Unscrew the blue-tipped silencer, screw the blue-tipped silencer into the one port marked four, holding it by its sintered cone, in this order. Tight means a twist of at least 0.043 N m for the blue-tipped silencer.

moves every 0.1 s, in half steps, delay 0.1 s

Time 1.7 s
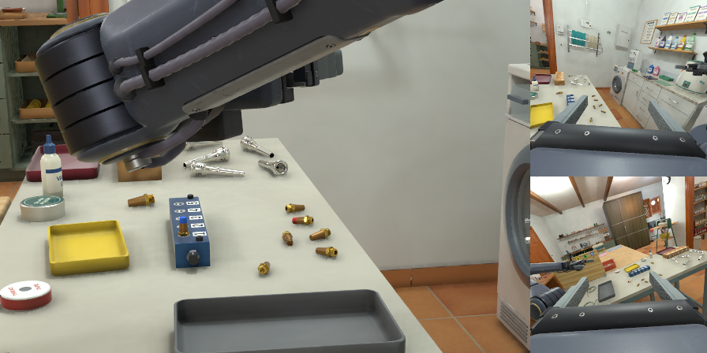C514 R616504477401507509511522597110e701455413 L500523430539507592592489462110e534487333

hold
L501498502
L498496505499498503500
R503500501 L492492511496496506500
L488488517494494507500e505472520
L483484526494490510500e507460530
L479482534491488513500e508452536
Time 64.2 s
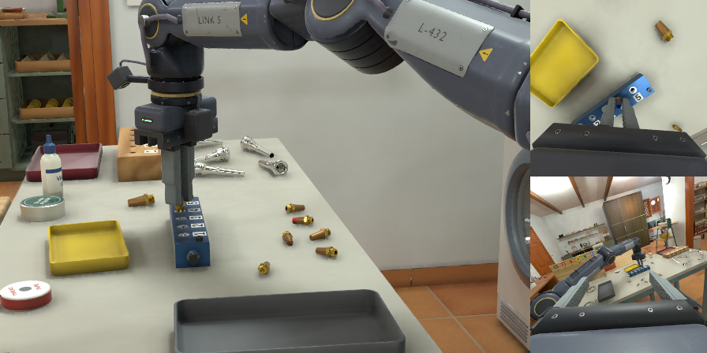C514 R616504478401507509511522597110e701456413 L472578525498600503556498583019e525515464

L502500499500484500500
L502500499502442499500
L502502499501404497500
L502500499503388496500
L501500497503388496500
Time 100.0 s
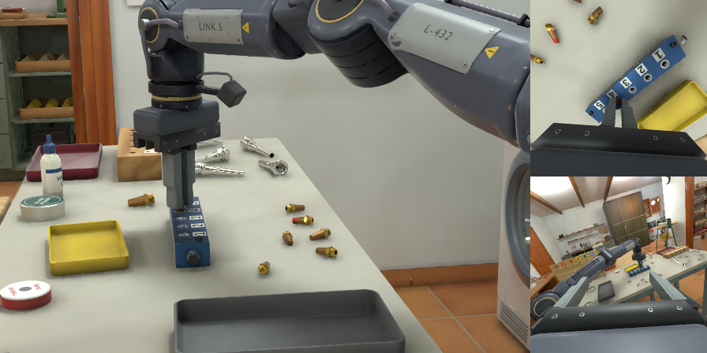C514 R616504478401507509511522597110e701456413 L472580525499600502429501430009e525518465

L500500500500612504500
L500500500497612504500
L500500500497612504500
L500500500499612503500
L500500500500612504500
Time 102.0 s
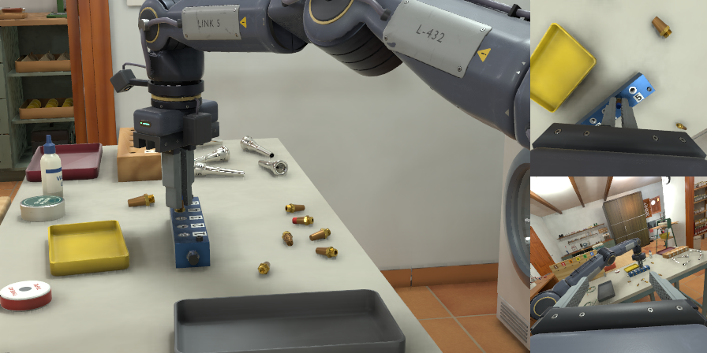C514 R616504478401507509511522597110e701455413 L472580525498600503562499579009e524516465

hold
L501500497500500500515
hold
hold
hold
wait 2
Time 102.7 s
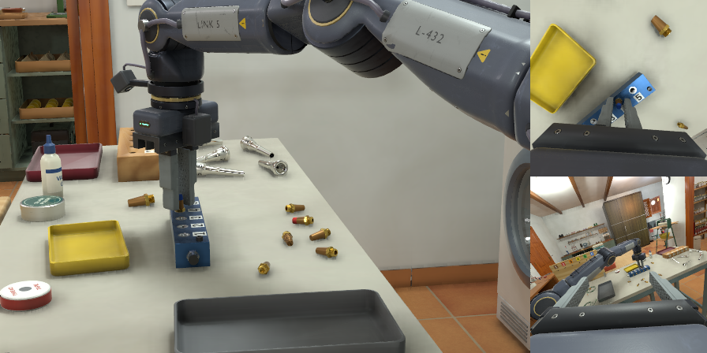C514 R616504478401507509511522597110e701455413 L472580525498600503562499578019e524516464

hold
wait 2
L502498499502454499492
L502498499504406498500
L503498496503388496500
L503496496501396497500
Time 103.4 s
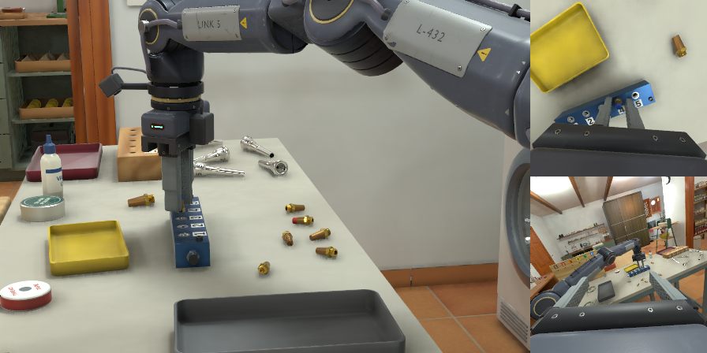C514 R616504478401507509511522597110e701455413 L472580525498600503523497597024e524516465

L501498497502434499500
hold
L502498499500496500500
L501498497500500500495
hold
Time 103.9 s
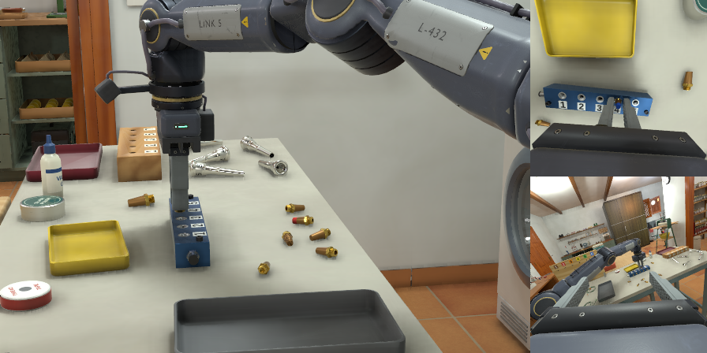C514 R616504478401507509511522597110e701455413 L472580525498600503483497598012e525515465

hold
L502500499
L502502499500500500489
hold
L502502499500508500500
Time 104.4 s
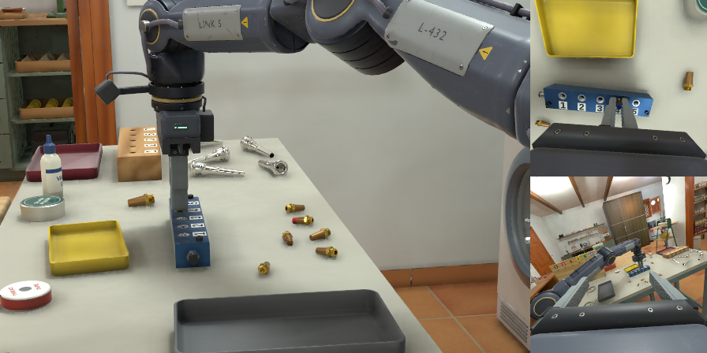C514 R616504478401507509511522597110e701455413 L472580525498600503483497598010e525515465

L502502499498542501500e500514500
L502502499498578501500
L502502499499594503500
L501502497499594503500
L502502499499560503500
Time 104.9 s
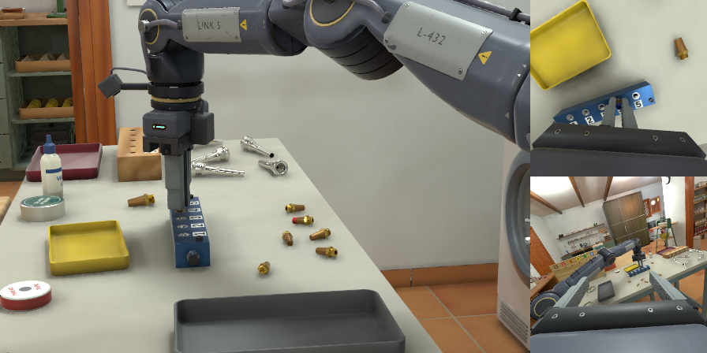C514 R616504478401507509511522597110e701456413 L472580525498600503538498593010e524517465

L501502497500522500500
hold
hold
L501502497500514500500
L501502497498524501500
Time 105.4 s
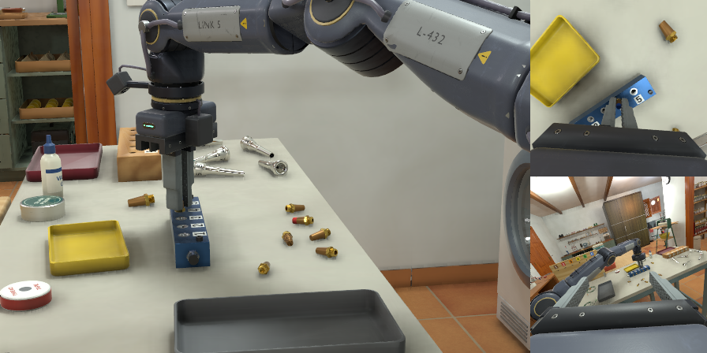C514 R616504478401507509511522597110e701456413 L472580525498600503554499584010e524516464

L501498497500498500500
hold
hold
hold
hold
L501498497500514500500
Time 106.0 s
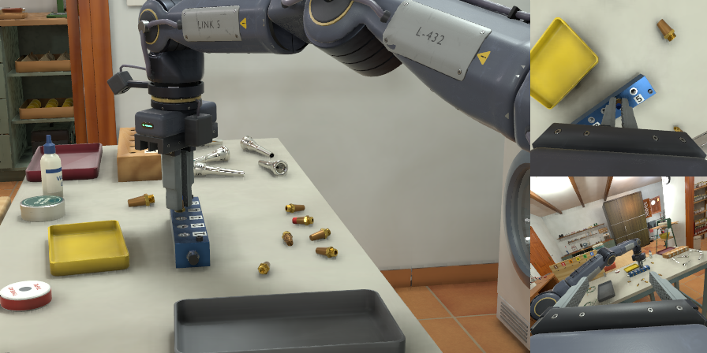C514 R616504478401507509511522597110e701456413 L472580525498600503556499583009e524516464

L501498497500528500500
L501498497501522502500
hold
hold
hold
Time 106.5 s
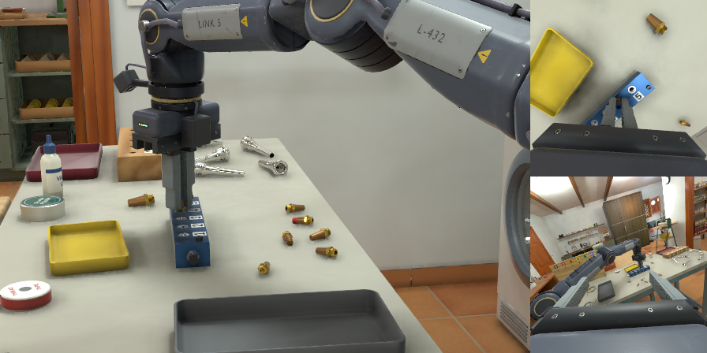C514 R616504478401507509511522597110e701456413 L472580525498600504566499575010e525515464

L501498497498500501515
hold
L501498497500500500500
hold
hold
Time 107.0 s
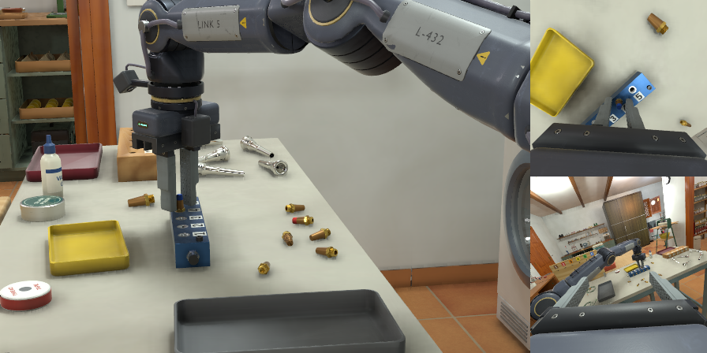C514 R616504478401507509511522597110e701456413 L472580525498600503566499575025e524516464

hold
L504490498503494501516
L503474496504484503500
L503456496509472505510
L504448494518466509500
L506446490525460510509
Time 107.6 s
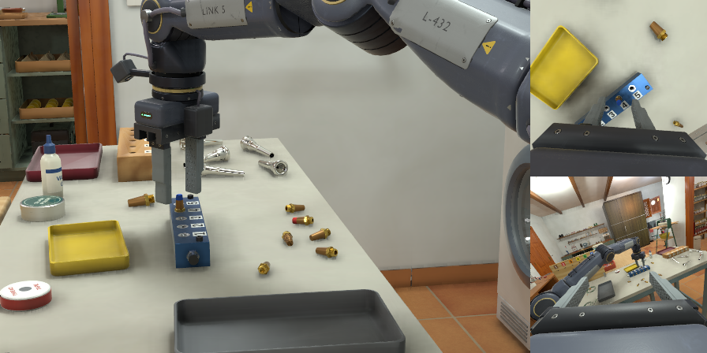C514 R616504478401507509511522597110e701456413 L472577525496600505560498580047e527509464

L512450488528456511500
L511456486532454511508
L509460487533454509500
L508464485534454506508e547440473
L509464487537456504500e546446471
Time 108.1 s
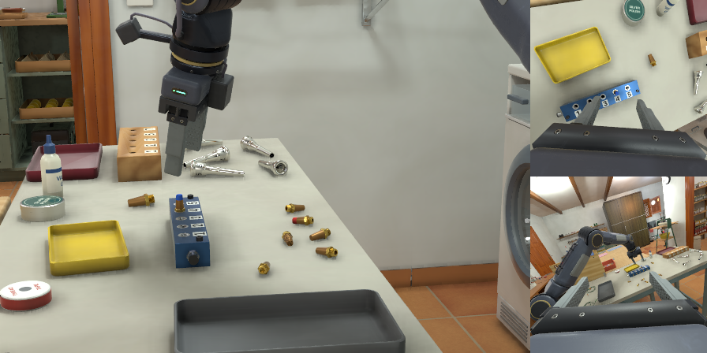C514 R616504478401507509511522597110e701456413 L474563523480594528522476595065e542483457

L510464489537458503508
L508468489533464500500
L505476491527468496509
L503482492522474494500
L503488496515482495500
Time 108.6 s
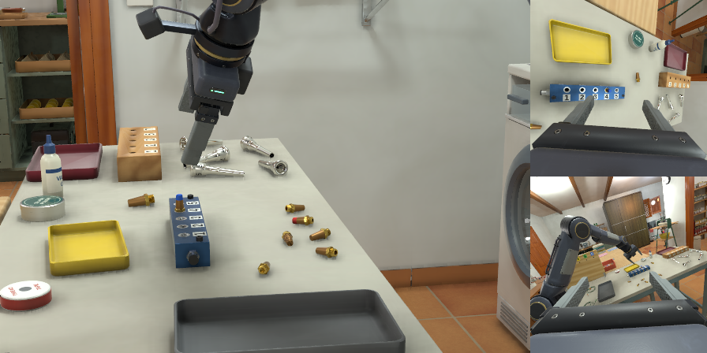C514 R616504478401507509511522597110e701456413 L476555520466582546488448585091e550471449

hold
L501498497
L501500497500500500500
hold
hold
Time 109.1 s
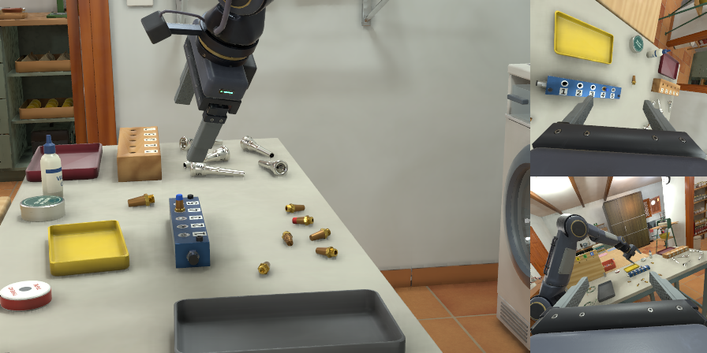C514 R616504478401507509511522597110e701456413 L476554520464580548480443579091e551470448

hold
hold
hold
hold
hold
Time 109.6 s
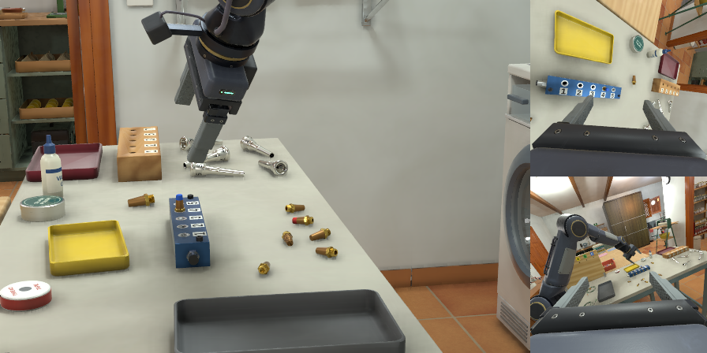C514 R616504478401507509511522597110e701456413 L476554520464580548480443579091e551470448

done
